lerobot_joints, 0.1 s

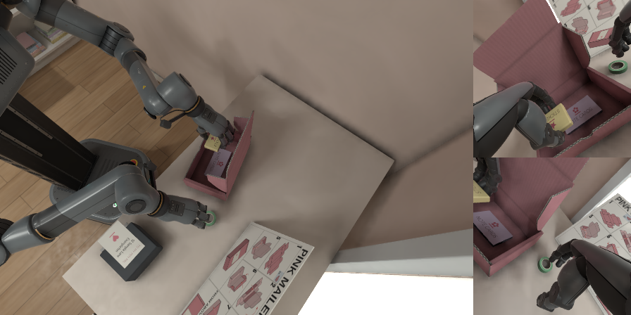R joints 32 32 -38 95 23 -74 41, 637 -138 77, -6 0 -100, 99 8 -6, 66, tips 17 5 123, 27 88 125, 6 88 125, -16 88 121. L joints 34 25 -36 93 18 -73 39, 652 98 100, 1 0 -100, -99 13 -1, 43, tips 16 -14 124, 26 -74 125, 6 -74 124, -15 -74 121. Torso joints 616. Base. Camera 805 -254 878, -9 37 -92, 97 25 1
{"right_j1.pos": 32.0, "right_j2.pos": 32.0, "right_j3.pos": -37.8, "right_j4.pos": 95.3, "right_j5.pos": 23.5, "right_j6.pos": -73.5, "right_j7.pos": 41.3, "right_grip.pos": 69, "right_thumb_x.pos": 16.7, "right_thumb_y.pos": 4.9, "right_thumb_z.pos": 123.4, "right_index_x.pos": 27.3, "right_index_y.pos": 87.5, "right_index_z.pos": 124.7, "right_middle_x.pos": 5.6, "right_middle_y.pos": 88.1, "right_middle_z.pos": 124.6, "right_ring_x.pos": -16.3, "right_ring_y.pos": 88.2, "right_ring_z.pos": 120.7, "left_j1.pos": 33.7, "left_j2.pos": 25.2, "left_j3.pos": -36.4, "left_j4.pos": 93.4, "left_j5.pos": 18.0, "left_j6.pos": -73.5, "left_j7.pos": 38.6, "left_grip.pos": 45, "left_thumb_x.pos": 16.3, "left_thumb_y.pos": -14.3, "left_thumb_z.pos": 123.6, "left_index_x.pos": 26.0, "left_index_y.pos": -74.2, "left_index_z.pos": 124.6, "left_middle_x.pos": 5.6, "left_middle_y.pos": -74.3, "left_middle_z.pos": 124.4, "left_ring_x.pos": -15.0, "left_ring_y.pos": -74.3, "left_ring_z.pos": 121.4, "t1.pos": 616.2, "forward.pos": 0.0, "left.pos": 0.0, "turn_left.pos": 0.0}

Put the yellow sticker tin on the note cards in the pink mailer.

{"right_j1.pos": 35.9, "right_j2.pos": 28.3, "right_j3.pos": -39.4, "right_j4.pos": 84.0, "right_j5.pos": 21.4, "right_j6.pos": -65.2, "right_j7.pos": 40.4, "right_grip.pos": 70, "right_thumb_x.pos": 16.7, "right_thumb_y.pos": 5.1, "right_thumb_z.pos": 123.4, "right_index_x.pos": 27.6, "right_index_y.pos": 87.6, "right_index_z.pos": 124.7, "right_middle_x.pos": 5.6, "right_middle_y.pos": 88.2, "right_middle_z.pos": 124.6, "right_ring_x.pos": -16.5, "right_ring_y.pos": 88.4, "right_ring_z.pos": 120.7, "left_j1.pos": 36.9, "left_j2.pos": 22.8, "left_j3.pos": -37.4, "left_j4.pos": 87.8, "left_j5.pos": 17.9, "left_j6.pos": -71.5, "left_j7.pos": 38.7, "left_grip.pos": 30, "left_thumb_x.pos": 16.8, "left_thumb_y.pos": -27.3, "left_thumb_z.pos": 122.2, "left_index_x.pos": 25.1, "left_index_y.pos": -67.6, "left_index_z.pos": 123.6, "left_middle_x.pos": 5.6, "left_middle_y.pos": -71.2, "left_middle_z.pos": 124.0, "left_ring_x.pos": -15.0, "left_ring_y.pos": -71.9, "left_ring_z.pos": 121.0, "t1.pos": 616.2, "forward.pos": 0.1, "left.pos": 0.0, "turn_left.pos": 0.0}
